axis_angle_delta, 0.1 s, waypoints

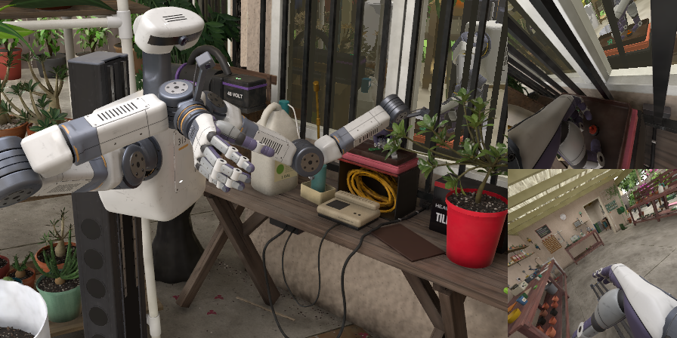R 454 -406 547, 94 2 -35, 4 -100 7, 96, tips 15 -12 123, 21 106 124, 4 106 125, -13 107 122, -28 104 102. L 519 714 195, 9 5 -99, 40 -91 0, 24, tips 16 -18 107, 19 -70 108, 7 -44 66, -10 -42 58, -22 -41 52. Base. Camera 783 -1313 897, -32 88 -35, 94 35 2

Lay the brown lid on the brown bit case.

left position: 0.0 -0.1 0.0; gripper: 2.3; thumb: 0.1 -0.3 0.0; index: -0.1 -0.3 -0.1; middle: 0.0 0.0 0.6; ring: 0.0 0.1 0.6; little: 0.0 0.1 0.3
base: 0.0 0.0 0.0
